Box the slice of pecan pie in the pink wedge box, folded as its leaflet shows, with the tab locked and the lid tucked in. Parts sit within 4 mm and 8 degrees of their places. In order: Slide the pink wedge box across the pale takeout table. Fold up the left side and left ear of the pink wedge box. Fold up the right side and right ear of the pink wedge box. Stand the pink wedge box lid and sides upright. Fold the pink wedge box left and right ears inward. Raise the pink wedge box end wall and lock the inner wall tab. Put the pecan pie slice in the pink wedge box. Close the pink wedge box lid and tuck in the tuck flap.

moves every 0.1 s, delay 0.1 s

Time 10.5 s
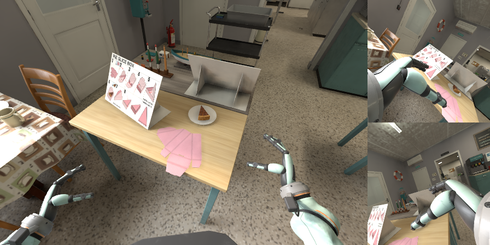C546 R556600318432522570559460570081t513490603i518589604m503590605e586613201 L429614300580517558558504419081t513510603i518411604m503411605e420609182 E494545

B516531472
B512524478
B509517484
B505510491
hold
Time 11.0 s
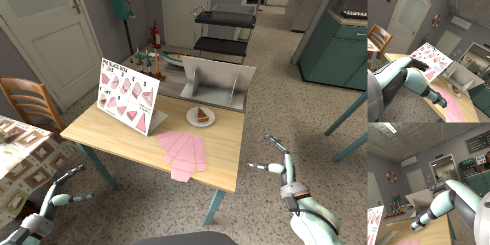C546 R556600318432522570559460570081t513490603i518589604m503590605e584612200 L429614300580517558558504419081t513510603i518411604m503411605e418609183 E494545

hold
hold
R500502500 L500502500e493499500
R499508502e499508500 L499509502e485500499
R498515502e499515500 L499516502e482505499
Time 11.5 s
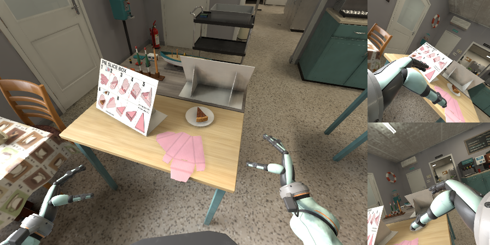C546 R555601318432521570559460570081t513490603i518589604m503590605e581612201 L428614300580517558558504419081t513510603i518411604m503411605e414608184 E494545

R499521502e500518500 L499521501e485510500
R501525501e501518499 L500524501e491514500
R501523501e501517499 L501522501e496516501
R501520501499500500500e501517500 L501519500499500500500e498516500
R500517501e500517500 L500518500e498516500
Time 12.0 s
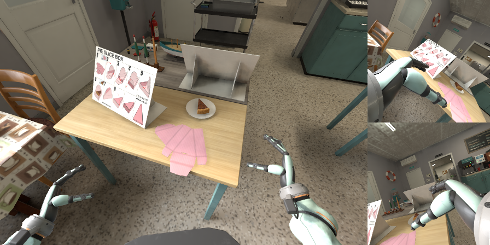C548 R556602314432522570559460570081t513490603i518589604m503590605e583610196 L429615296580518558558503419081t513510603i518411604m503411605e409603180 E494545

R500517500e500517500 L500517501e499516500
R500518500e501516499 L500518501e501517500
R500518501e501516500 L500518500e502518500
R500518501e501516500 L500518500e503518500
R500517500e500516500 L500517501e503518500
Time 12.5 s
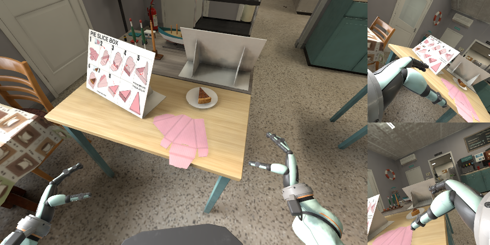C551 R557600309432522570559460570081t513490603i518589604m503590605e584607191 L430613291580518558558503419081t513510603i518411604m503411605e410600174 E494545

R500512500501500500500e499516499 L501512501501500500500e499515500
R500505500e499510500 L500504500e498508499
R500499500e500503500 Le500503499
Re500499500
hold
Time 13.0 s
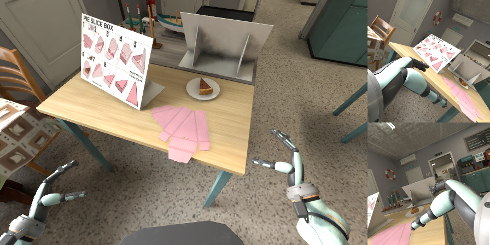C552 R557596306432522570559460570081t513490603i518589604m503590605e584605187 L430610288580517558558504419081t513510603i518411604m503411605e410598171 E494545

L501500500
hold
Lm500502500
Li498500500m500517498
Li496500500m500540486
Li496500500m501547466
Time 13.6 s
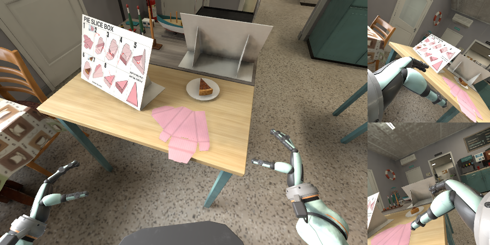C552 R557597306432522570559460570081t513490603i518589604m503590605e584605188 L430610288580517558558504419081t513510603i517411604m503416605e411598171 E494545

Li497500500m502532462
Lm501513473
hold
Lm500501496
hold
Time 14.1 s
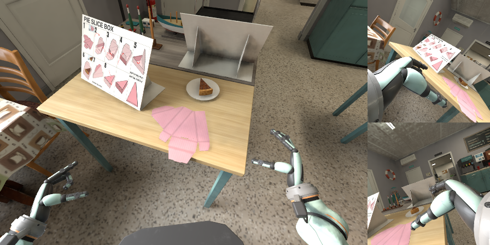C552 R557597306432522570559460570081t513490603i518589604m503590605e584605188 L430610288580517558558504419061t513510603i513411604m505464564e411598171 E494545

Rt500498500i500502499m500501500
Rt500493497i500509496m500505498
Rt499486493i500512493m500512493
Rt500483489i500518488m500516489
Rt499486489i500514489m500515488
Ri500511491m500510492
